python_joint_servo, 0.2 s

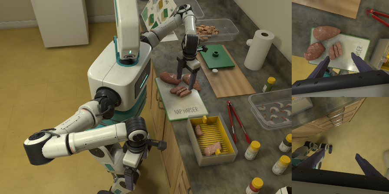R joints 33 111 -9 126 -60 99 -149, 269 -395 159, 0 0 -100, 0 -100 0, 128. L joints 122 56 -98 132 -65 92 -54, 310 204 117, 0 0 -100, 78 -62 0, 90. Torso joints 344. Base. Camera 451 -846 1048, -23 66 -71, 94 34 2
right.servo_j([0.577, 1.945, -0.159, 2.204, -1.047, 1.723, -2.606])
right.gripper.move(0.128)
left.servo_j([2.127, 0.983, -1.718, 2.298, -1.136, 1.605, -0.942])
left.gripper.move(0.090)
torso.move(0.344)
base.move(0.000, 0.000, 0.000)

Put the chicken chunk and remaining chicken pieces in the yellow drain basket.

right.servo_j([0.575, 1.944, -0.159, 2.203, -1.050, 1.723, -2.607])
left.servo_j([2.094, 1.062, -1.727, 2.353, -1.176, 1.613, -1.033])
